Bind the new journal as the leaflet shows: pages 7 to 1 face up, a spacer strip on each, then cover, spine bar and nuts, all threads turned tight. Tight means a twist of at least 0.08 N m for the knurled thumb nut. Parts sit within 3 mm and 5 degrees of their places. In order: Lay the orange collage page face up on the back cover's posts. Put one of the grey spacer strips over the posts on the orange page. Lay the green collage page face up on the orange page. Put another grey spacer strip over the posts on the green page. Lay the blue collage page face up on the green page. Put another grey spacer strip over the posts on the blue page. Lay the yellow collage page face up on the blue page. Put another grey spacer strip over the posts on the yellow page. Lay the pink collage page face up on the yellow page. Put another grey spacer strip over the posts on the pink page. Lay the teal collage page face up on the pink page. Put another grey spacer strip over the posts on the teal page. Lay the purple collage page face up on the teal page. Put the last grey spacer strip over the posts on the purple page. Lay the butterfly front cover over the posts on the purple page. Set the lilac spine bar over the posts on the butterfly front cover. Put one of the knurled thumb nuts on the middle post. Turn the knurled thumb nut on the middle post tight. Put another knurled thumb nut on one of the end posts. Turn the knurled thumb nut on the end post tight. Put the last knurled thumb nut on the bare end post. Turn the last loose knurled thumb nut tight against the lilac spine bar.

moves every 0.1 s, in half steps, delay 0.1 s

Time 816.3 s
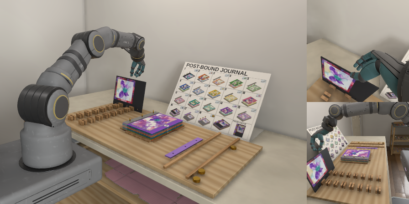C516 R478557569462589525564506577016t513525604i518554606m503554605e448515465

R498544494
R498528494
hold
hold
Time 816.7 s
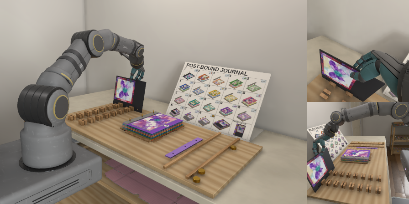C516 R478565568462589525564506577016t513525604i518554606m503554605e447515464

hold
hold
Rt500505500i500494500m500495500
hold
Rt500505500i500493500m500495500
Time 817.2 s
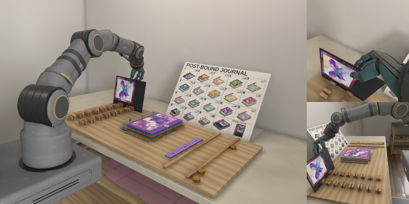C516 R478565568462589525564506577012t513527605i518551606m503551605e447515464

Rt500505500i500493500m500495500
Rt500504500i500493500m500495500
Rt500505500m500495500
Rt500506498i499493498m500498499
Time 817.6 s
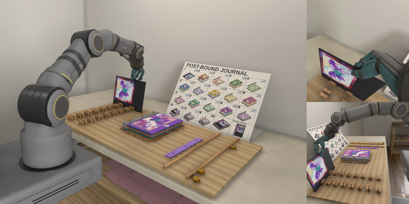C516 R478565568462589525564506577001t513531605i518545606m503545605e447515464

Rt502520491i498487494m500495497
Rt504531482i498479489m501492494
Rt505533480i499476487m501490494
Ri500475486
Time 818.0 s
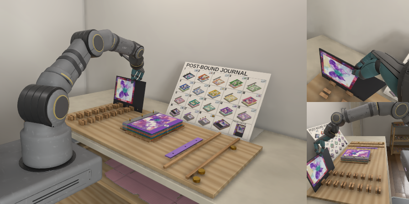C516 R478565568462589525564506577000t512534604i516543606m504544604e447515464

hold
R500498500t505531482i498477488
hold
hold
hold
Rt504531481
Rt503531481
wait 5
R504474502
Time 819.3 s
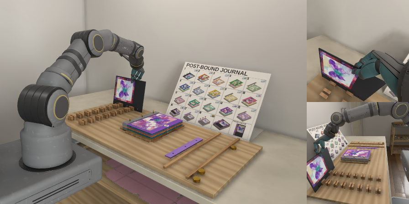C516 R478565568462589525564506577000t514534604i518544606m506544604e447515464

R511448502
R532418491
R556400473
R580400451
